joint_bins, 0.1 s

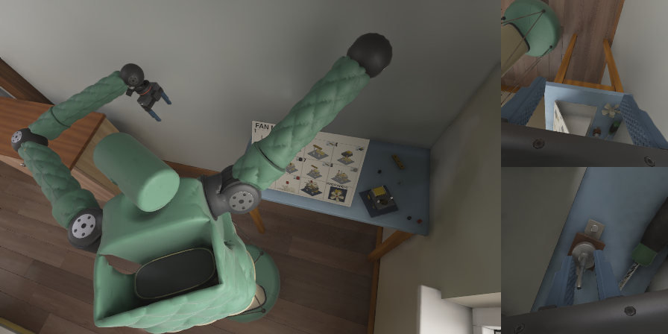R joints -26 124 -31 121 125 -23 84, 438 -607 70, -2 20 -98, 100 8 0, 23. L joints 92 36 -80 117 104 -90 -43, 622 8 383, -12 -17 -98, 82 -58 0, 90. Torso joints 904. Base. Camera -312 -313 1296, 49 1 -87, -24 -96 -15

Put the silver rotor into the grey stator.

128 128 128 128 128 128 128 0 128 128 128 128 128 128 128 208 128 128 128 128
